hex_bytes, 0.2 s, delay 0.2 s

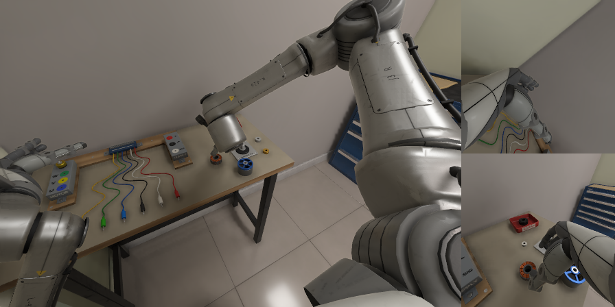R -35 430 524, -40 86 31, 60 0 80, 36, tips 13 15 126, 16 87 128, 7 47 80, -11 44 71. L -408 271 338, 15 9 98, 98 -15 -14, 104, tips 9 10 133, 25 -112 135, 7 -113 135, -11 -113 131. Base. Head -27 41. Camera 509, 0 66 75, 100 0 0

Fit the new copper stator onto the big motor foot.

7E47FC830800800800A68800800800800800800800800800800800800800800800800800800000800800800800800800800800800800800800800800800800800
